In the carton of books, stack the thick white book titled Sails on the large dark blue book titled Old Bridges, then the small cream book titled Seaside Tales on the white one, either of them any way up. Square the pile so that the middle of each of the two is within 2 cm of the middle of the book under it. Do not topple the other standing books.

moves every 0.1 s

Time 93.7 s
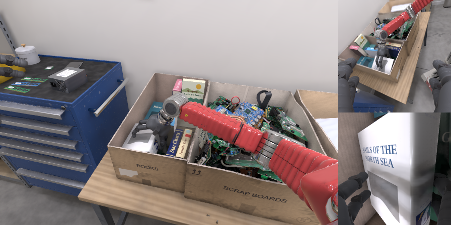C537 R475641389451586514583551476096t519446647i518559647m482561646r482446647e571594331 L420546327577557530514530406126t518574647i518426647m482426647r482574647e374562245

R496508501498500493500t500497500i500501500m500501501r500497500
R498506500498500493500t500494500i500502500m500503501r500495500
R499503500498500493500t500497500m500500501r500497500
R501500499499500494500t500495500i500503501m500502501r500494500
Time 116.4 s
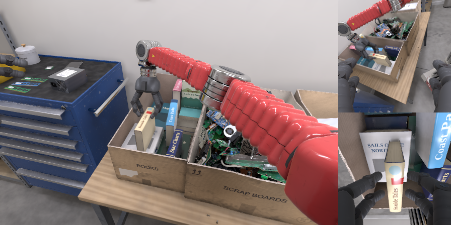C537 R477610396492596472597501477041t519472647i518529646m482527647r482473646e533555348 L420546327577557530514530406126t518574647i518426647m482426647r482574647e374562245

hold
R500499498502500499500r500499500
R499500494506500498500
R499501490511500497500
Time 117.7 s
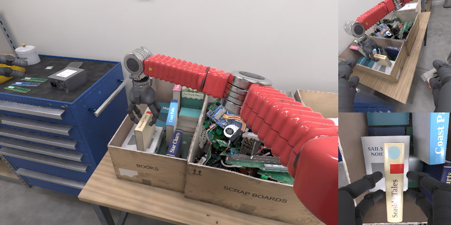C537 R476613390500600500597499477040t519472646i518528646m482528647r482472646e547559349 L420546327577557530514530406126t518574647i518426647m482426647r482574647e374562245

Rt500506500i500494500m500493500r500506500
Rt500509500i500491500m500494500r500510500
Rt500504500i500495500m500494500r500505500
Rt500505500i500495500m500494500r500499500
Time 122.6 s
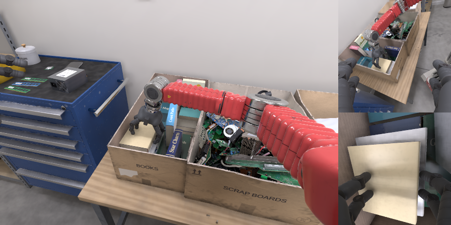C537 R474634391475597508592526472084t518451647i518551647m482551646r482451647e560573345 L420546328577557530514530406126t518574647i518426647m482426647r482574647e374562245

R500498500499500497500t500492500i500506500m500505500r500493500
Rt500493500i500506500m500506500r500493500
hold
Rt500499500m500502500
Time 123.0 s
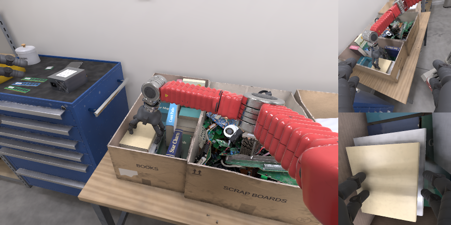C537 R475634391478597507593523472099t518443647i518557647m482557646r482444647e558572345 L420546327577557530514530406126t518574647i518426647m482426647r482574647e374562245

hold
R500496499500500499500
R500491498
R500482499499499498500
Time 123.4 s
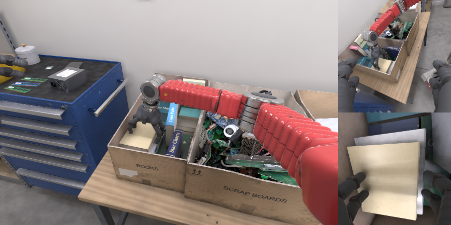C537 R475633391479598507593522472099t518443647i518558647m482557646r482443647e558571346 L420546327577557530514530406126t518574647i518426647m482426647r482574647e374562245

R500471499499499496500
R498461499499499496500
R498455498500498497500
R499455496504499498500
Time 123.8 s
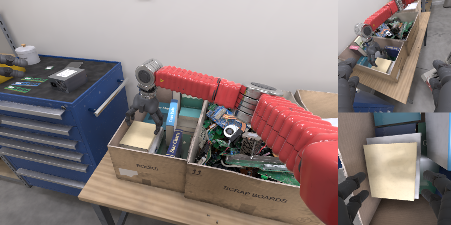C537 R474618390484599505595517474099t518443647i518558647m482557646r482443647e556565348 L420546327577557530514530406126t518574647i518426647m482426647r482574647e374562245

R501461493509501499500
R503469490513502499500
R504476488516503500500
R504480487518503501500
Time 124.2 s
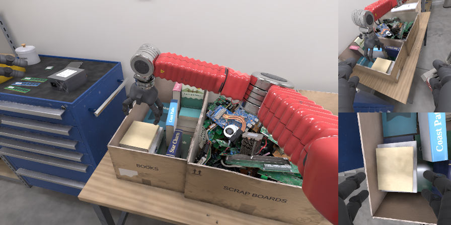C537 R475604387485596524594521474099t518443647i518558647m482557646r482443647e561560349 L420546327577557530514530406126t518574647i518426647m482426647r482574647e374562245

R505482487519503501500
R505482487519503500500
R504482487518503500500
R503484489515503500500
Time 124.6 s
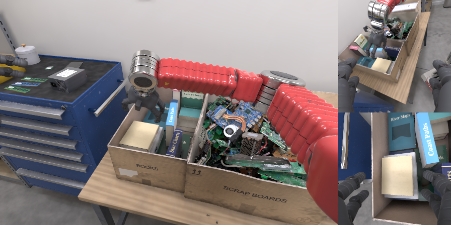C537 R477597383486585550593529477099t518443647i518558647m482557646r482443647e566558348 L420546328577557530514530406126t518574647i518426647m482426647r482574647e374562245

R503489492510502500500
R502493495506501500500
hold
hold
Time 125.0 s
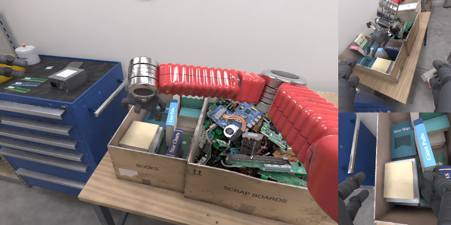C537 R477593381487579559593531479099t518443647i518558647m482557646r482443647e566558348 L420546328577557530514530406126t518574647i518426647m482426647r482574647e374562245

hold
hold
hold
hold
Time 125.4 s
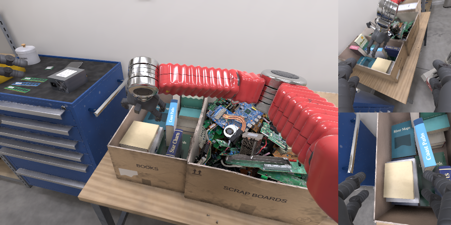C537 R477594381487580559593531479099t518443647i518558647m482557646r482443647e566558348 L420546328577557530514530406126t518574647i518426647m482426647r482574647e374562245

hold
hold
hold
hold
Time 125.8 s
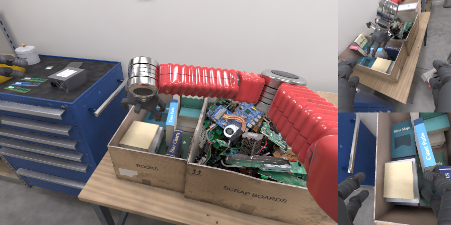C537 R477594381487580559593531479099t518443647i518558647m482557646r482443647e566558348 L420546328577557530514530406126t518574647i518426647m482426647r482574647e374562245

done
